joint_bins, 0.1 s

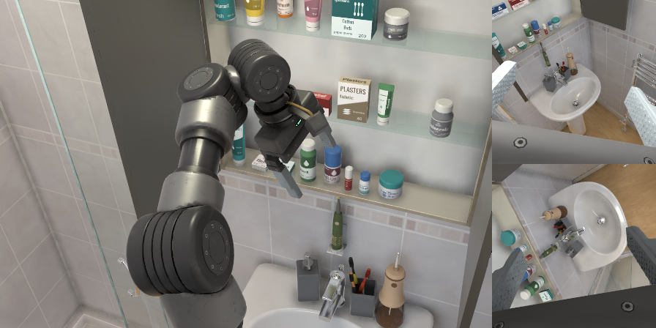R joints 164 -13 142 75 -55 90 61, 383 -455 1655, -5 -37 -93, -51 81 -30, 100. L joints 121 40 -43 102 -65 38 -83, 375 103 1698, 11 -93 -34, -93 2 -36, 110. Torso joints 915. Camera -268 -136 2240, 75 -24 -62, -35 -93 -7

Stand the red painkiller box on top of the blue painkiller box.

127 126 129 135 157 112 142 232 127 128 128 128 128 128 127 255 128
